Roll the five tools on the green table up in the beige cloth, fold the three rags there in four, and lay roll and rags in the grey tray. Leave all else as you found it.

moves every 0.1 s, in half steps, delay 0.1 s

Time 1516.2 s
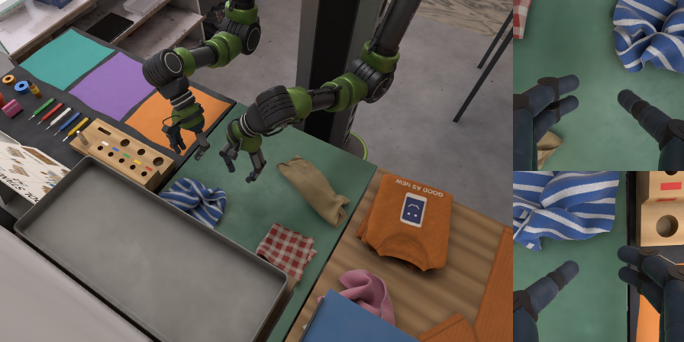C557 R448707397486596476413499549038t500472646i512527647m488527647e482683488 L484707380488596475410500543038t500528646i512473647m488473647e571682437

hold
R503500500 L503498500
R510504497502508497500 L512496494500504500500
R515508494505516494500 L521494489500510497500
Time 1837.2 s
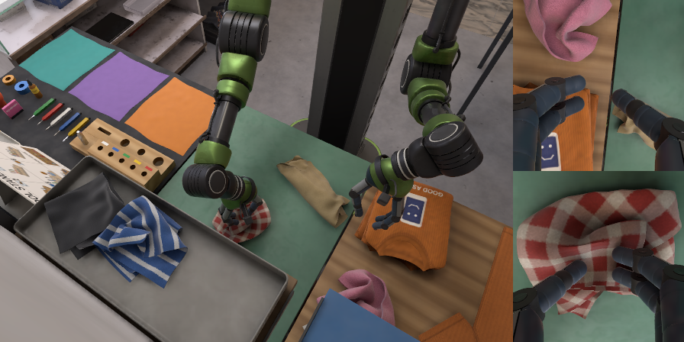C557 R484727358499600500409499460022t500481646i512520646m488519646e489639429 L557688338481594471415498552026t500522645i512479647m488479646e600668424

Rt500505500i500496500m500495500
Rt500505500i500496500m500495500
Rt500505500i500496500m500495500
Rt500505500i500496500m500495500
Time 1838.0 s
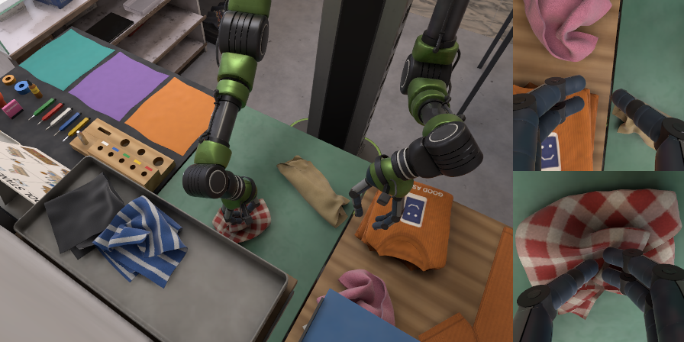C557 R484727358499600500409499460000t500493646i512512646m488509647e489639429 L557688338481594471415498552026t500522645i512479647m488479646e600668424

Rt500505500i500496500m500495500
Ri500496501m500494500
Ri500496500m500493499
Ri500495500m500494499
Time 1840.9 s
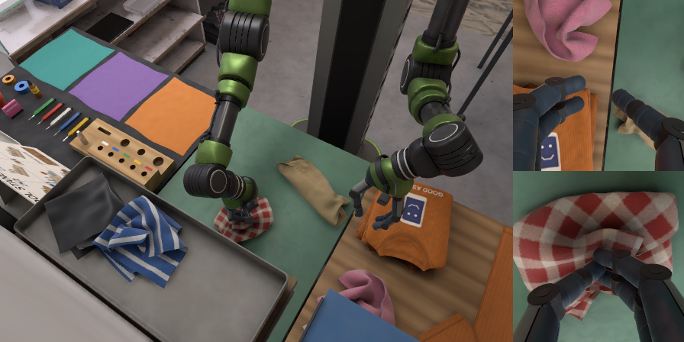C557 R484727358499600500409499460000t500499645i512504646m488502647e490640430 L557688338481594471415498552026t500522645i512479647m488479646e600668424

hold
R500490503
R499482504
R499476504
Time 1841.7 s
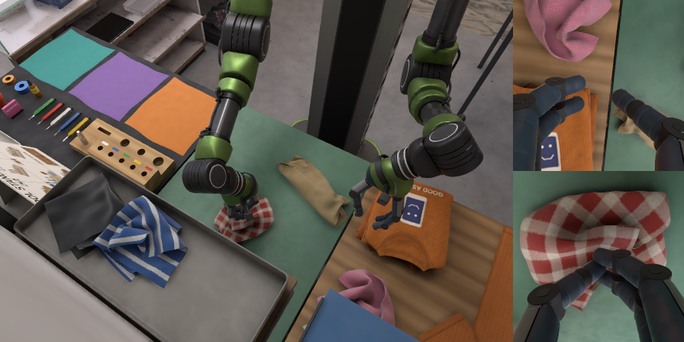C557 R484723359499600500409499460000t500499645i512504646m488502647e490642432 L557688338481594471415498552026t500522645i512479647m488479646e600668424

Rt500496500i500501500m500502499
hold
Rm500501499
Rt500501499i500499499m500499499
hold
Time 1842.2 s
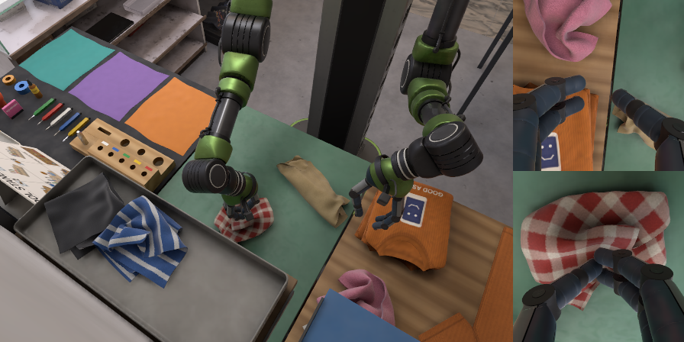C557 R484723359499600500409499460000t500495645i512504646m488504646e490642432 L557688338481594471415498552026t500522645i512479647m488479646e600668424

Rt500494500i500506500m500506500
R500496500t500481501i500518501m500518501
Rt500476500i500524500m500520500
R499494502t500479500i500521500m500521500
hold
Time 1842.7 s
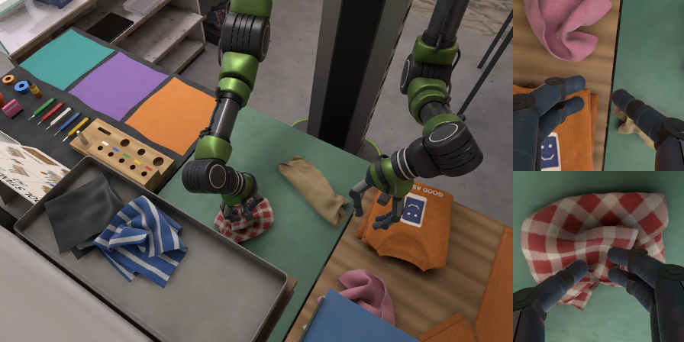C557 R484723358499600500409499460032t500474646i512524646m488522647e490642432 L557688338481594471415498552026t500522645i512479647m488479646e600668424

hold
R499496502
hold
R499494502
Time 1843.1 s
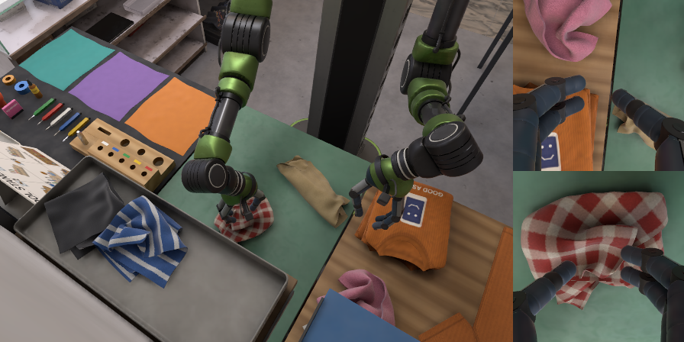C557 R484722358499600500409499460044t500469645i512530646m488530647e490642432 L557688338481594471415498552026t500522645i512479647m488479646e600668424

hold
R499496502
R499496502
R499494502
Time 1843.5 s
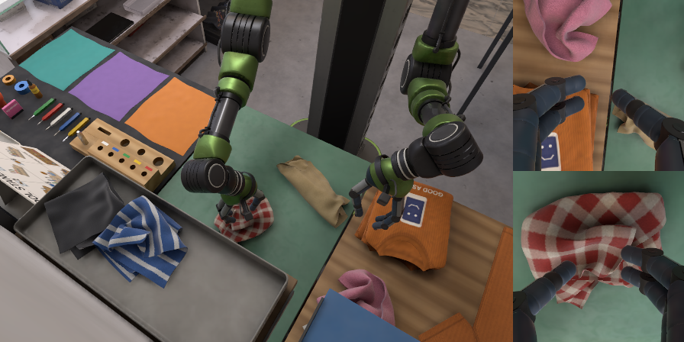C557 R484722358499600500409499460044t500469645i512530646m488530647e490642432 L557688338481594471415498552026t500522645i512479647m488479646e600668424

hold
hold
hold
R504502508
R507508510
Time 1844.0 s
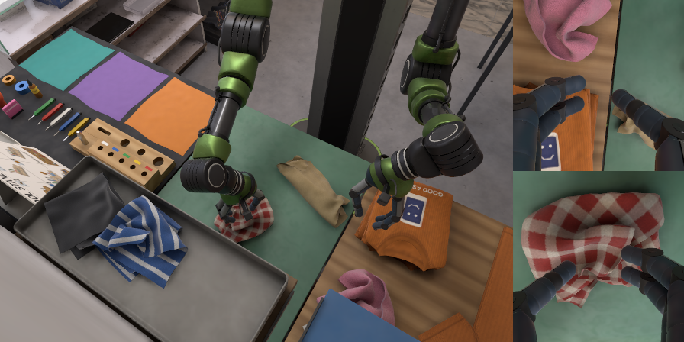C557 R484722358499600500409499460044t500469645i512530646m488530647e490642432 L557688338481594471415498552026t500522645i512479647m488479646e600668424

R510512513
R512514511
R510514510
R507516508
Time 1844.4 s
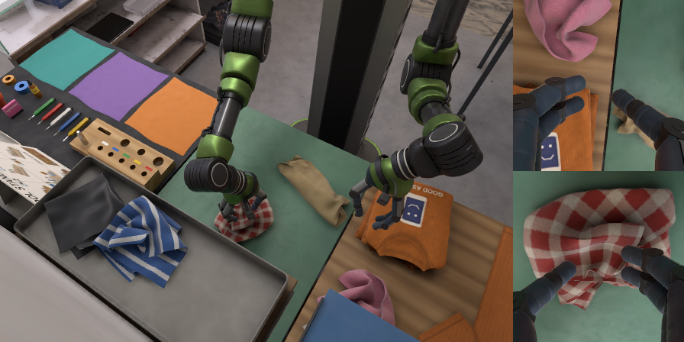C557 R486724360499600500409499460044t500469645i512530646m488530647e491644434 L557688338481594471415498552026t500522645i512479647m488479646e600668424

R504516505
R502516504
R500518503
R499518504
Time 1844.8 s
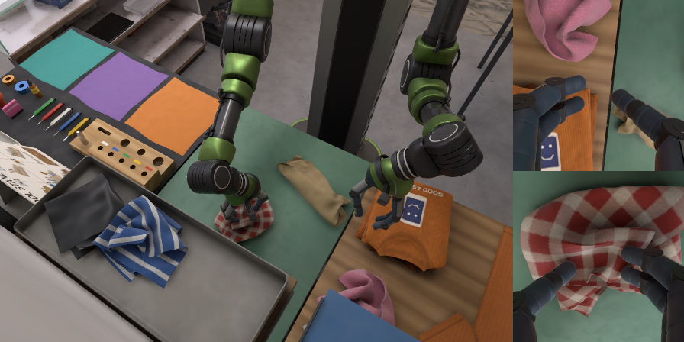C557 R486727360499600500409499460044t500469645i512530646m488530647e491643433 L557688338481594471415498552026t500522645i512479647m488479646e600668424

hold
hold
R500502503
hold
hold
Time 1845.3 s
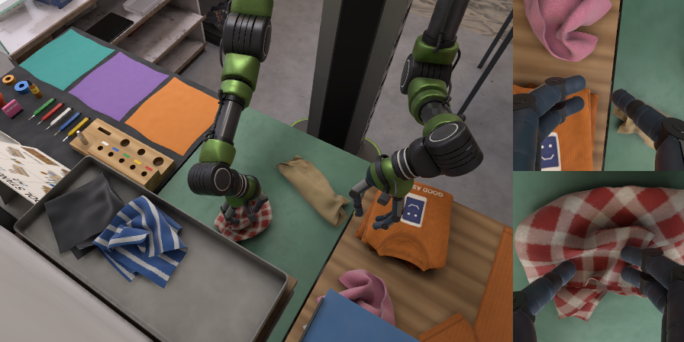C557 R486729360499600500409499460044t500469645i512530646m488530646e491642432 L557688338481594471415498552026t500522645i512479647m488479646e600668424

Rt500504500i500497501m500496500
Rt500505500i500496500m500495500
hold
Rt500505500i500495500m500495500
Rt500505500m500495500
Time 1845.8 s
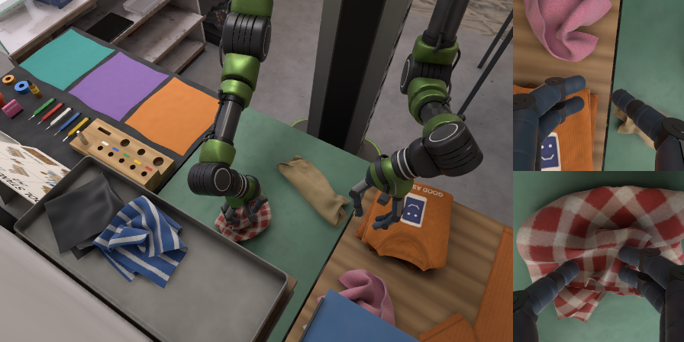C557 R486729360499600500409499460036t500473645i512526646m488526646e491642432 L557688338481594471415498552026t500522645i512479647m488479646e600668424

Rt500505500i500496500
Rt500505500i500496500m500495500
Rt500505500i500496500m500495500
Rt500505500i500496500m500495500
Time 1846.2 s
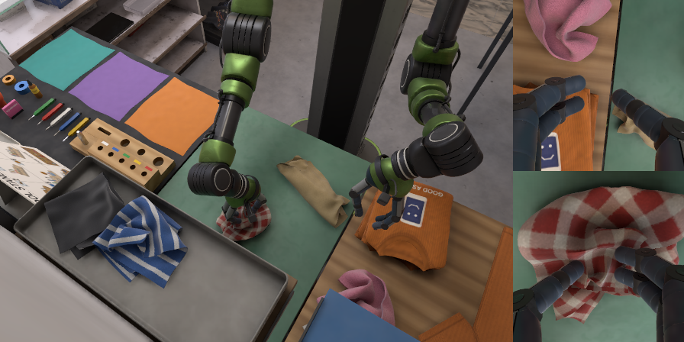C557 R486729360499600500409499460028t500478646i512523646m488522647e491642432 L557688338481594471415498552026t500522645i512479647m488479646e600668424

Rt500505500i500496500m500495500
Rt500505500i500496500m500495500
Rt500506500i500496500m500494500
Rt500506500i500495501m500494500
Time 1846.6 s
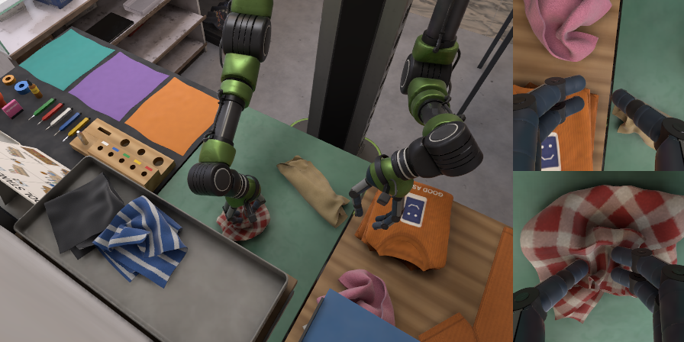C557 R486729360499600500409499460020t500482646i512520646m488518647e491642432 L557688338481594471415498552026t500522645i512479647m488479646e600668424

Rt500506499i500495500m500494499
Rt500507500i500494500m500494500
Rt500507499i500493499m500494499
Rt500506500m500494500
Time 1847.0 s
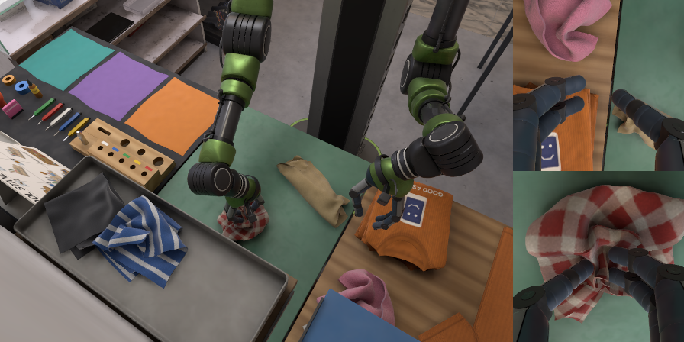C557 R486729360499600500409499460012t500487646i512517647m488514647e491642432 L557688338481594471415498552026t500522645i512479647m488479646e600668424

R501504506t500507499i500493499m500493499
Rt500501499m500498499
Rt500501499i500494500
Ri500495500
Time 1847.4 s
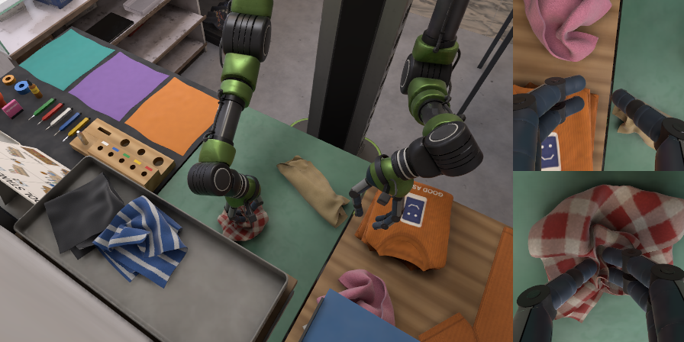C557 R486729360499600500409499460006t500489646i512511647m488514647e491642432 L557688338481594471415498552026t500522645i512479647m488479646e600668424

Ri500495500
Ri500494500m500499500
Ri500494500
Rt500505498i500496498m500496499
Rt500511495i500492496m500491497
Rt500517492i500488494m500487495
hold
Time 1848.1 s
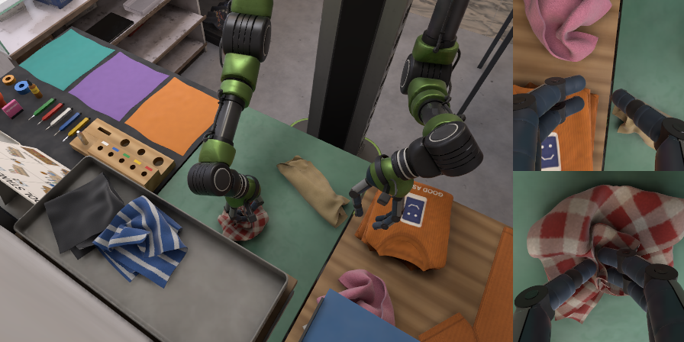C557 R486729360499600500409499460002t500490645i512508646m488512646e491642432 L557688338481594471415498552026t500522645i512479647m488479646e600668424

hold
hold
hold
hold
hold
hold
R499502504
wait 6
R499502504
hold
hold
hold
R498502503
hold
hold
hold
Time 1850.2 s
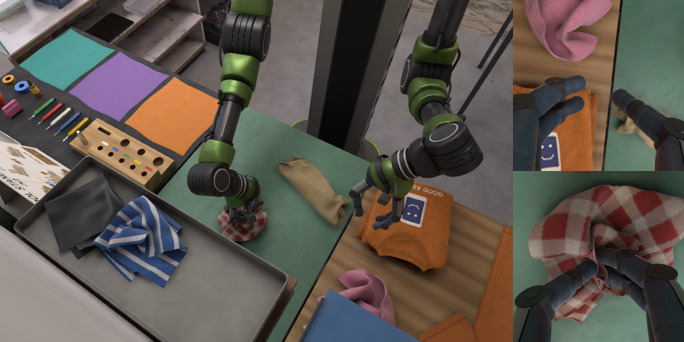C557 R486729360499600500409499460002t500490645i512507646m488512646e490642431 L557688338481594471415498552026t500522645i512479647m488479646e600668424

R501488506499502502500
R501470506497504500500
R504456505497506500500
R503448502497506500500
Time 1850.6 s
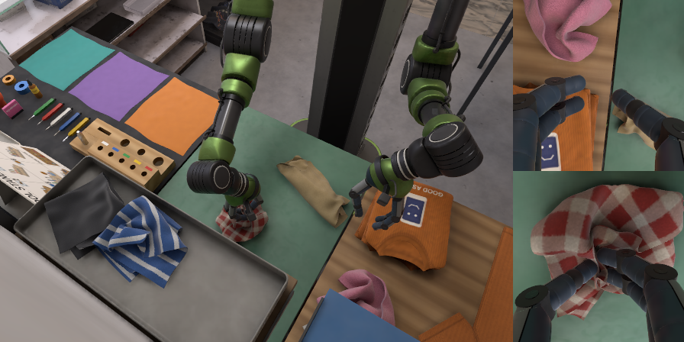C557 R486725360499600499408499461002t500490645i512507646m488512646e491645435 L557688338481594471415498552026t500522645i512479647m488479646e600668424

R503446502497506500500
R504444501497506500500
R503440500493510502500
R503438500492514504500
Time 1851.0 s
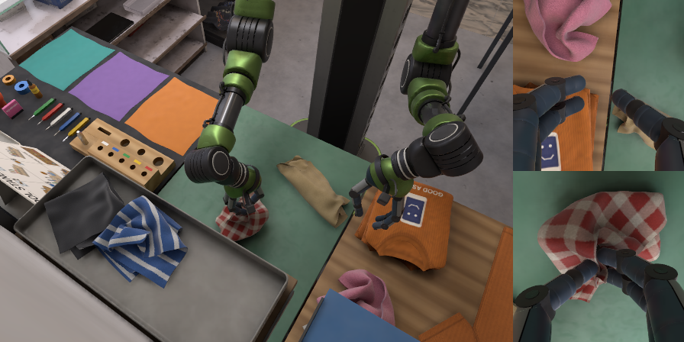C557 R486716360498600496406497465002t500491645i512507646m488512646e493649439 L557688338481594471415498552026t500522645i512479647m488479646e600668424

R503436500489516504500
R506432499489516504500
R505430496489516504500
R504428495489518504500
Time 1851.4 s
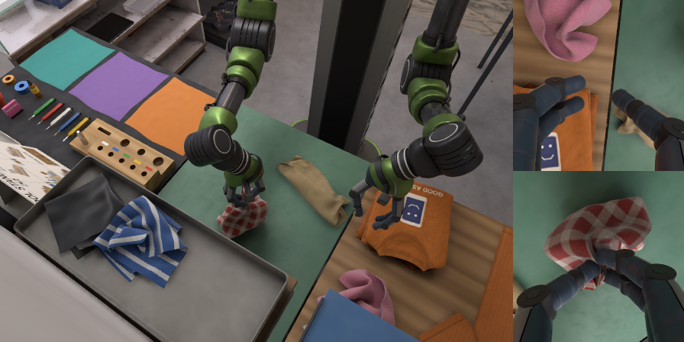C557 R487704359495599490404492475000t500493645i512506646m488510646e494653444 L557688338481594471415498552026t500522645i512479647m488479646e600668424

R504428495489518504500
R504428495489518504500
R505428494489518504500
R505430494488518503500
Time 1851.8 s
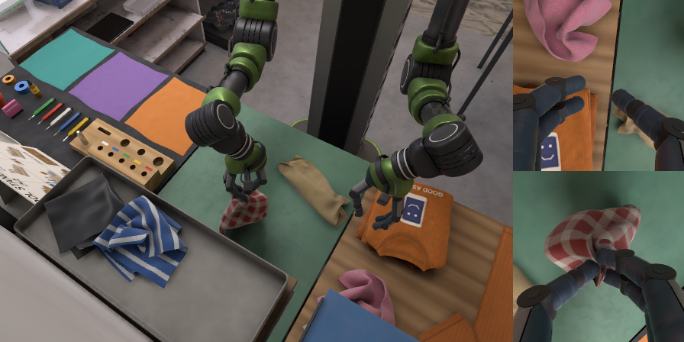C557 R488692358491598485402489486000t500493645i512506646m488510646e495654446 L557688338481594471415498552026t500522645i512479647m488479646e600668424

R504430495489516502500
R504432495489516502500
R504432495487516500500
R505434494487518500500
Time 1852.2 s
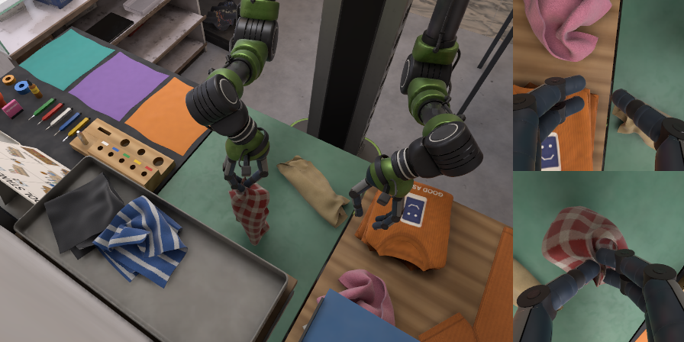C557 R488680356488597479401487497000t500493645i512506646m488509646e496654446 L557688338481594471415498552026t500522645i512479647m488479646e600668424

R505434496487518500500
R506434495487518500500
R506434495487516500500
R505434494488516499500
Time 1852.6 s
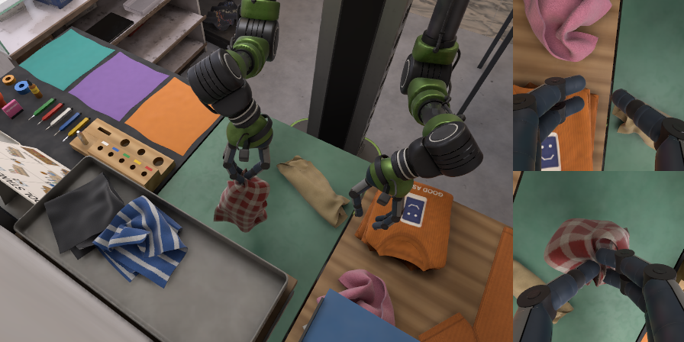C557 R489668355485595473401487508000t500493645i512506646m488509646e496654446 L557688338481594471415498552026t500522645i512479647m488479646e600668424

R505434494488516499500
R505434494488518499500
R505434494487518500500
R506434495487518500500
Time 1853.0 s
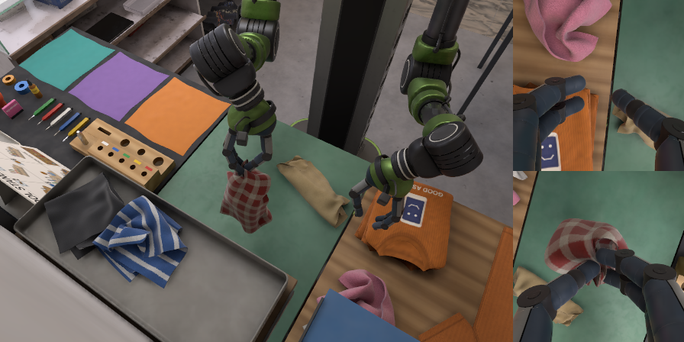C557 R490657353483593468403489519000t500493644i512506646m488509646e497653444 L557688338481594471415498552026t500522645i512479647m488479646e600668424

R506436495487516500500
R506436495487516500500
R506436492487516500500
R508438493487516500500
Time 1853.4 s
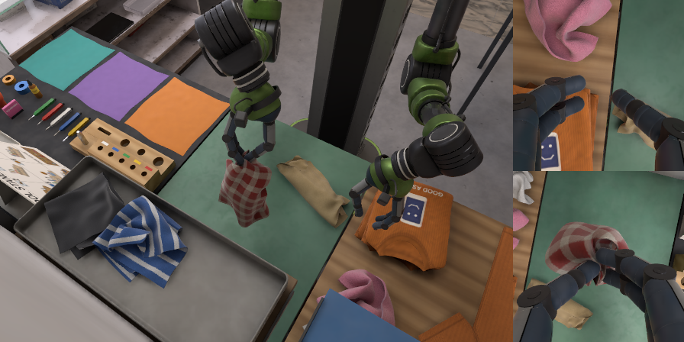C557 R491646352479590463405490530000t500493644i512506646m488509646e497651441 L557688338481594471415498552026t500522645i512479647m488479646e600668424

R505458496493512500500
hold
hold
hold
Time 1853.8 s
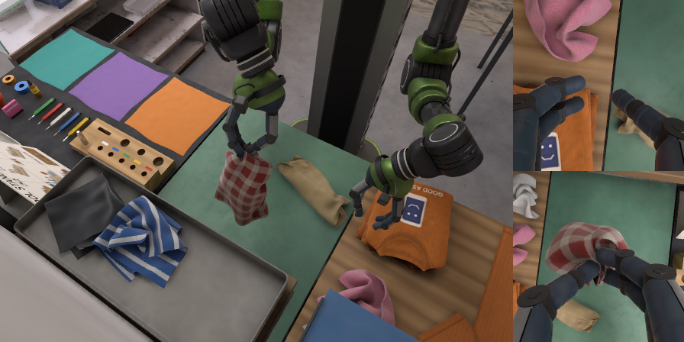C557 R492641351477589461407491535000t500493644i512506646m488509646e498650439 L557688338481594471415498552026t500522645i512479647m488479646e600668424

hold
hold
hold
R499500502
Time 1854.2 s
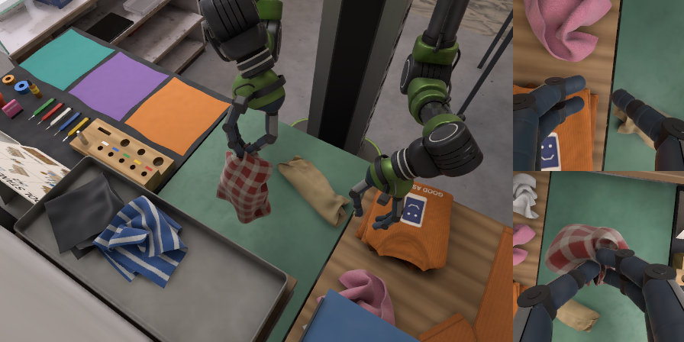C557 R492641351477589461407491535000t500493644i512506646m488509646e498650439 L557688338481594471415498552026t500522645i512479647m488479646e600668424

hold
hold
hold
hold
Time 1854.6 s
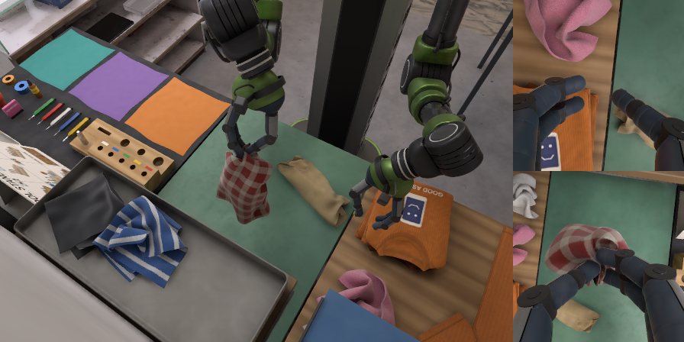C557 R491641351477589461407491535000t500493644i512506646m488509646e498650439 L557688338481594471415498552026t500522645i512479647m488479646e600668424

hold
hold
hold
hold
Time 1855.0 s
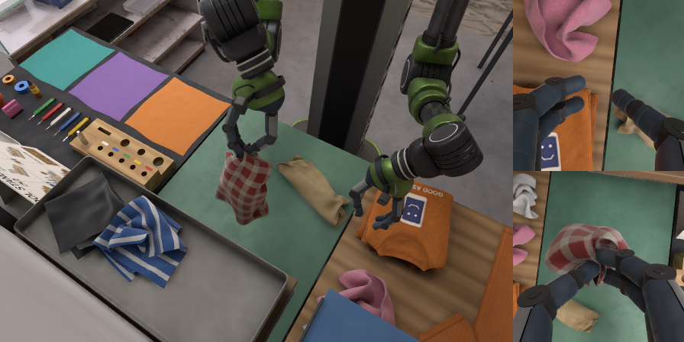C557 R491641351477589461407491535000t500493644i512506646m488509646e498650439 L557688338481594471415498552026t500522645i512479647m488479646e600668424

hold
hold
hold
hold
hold
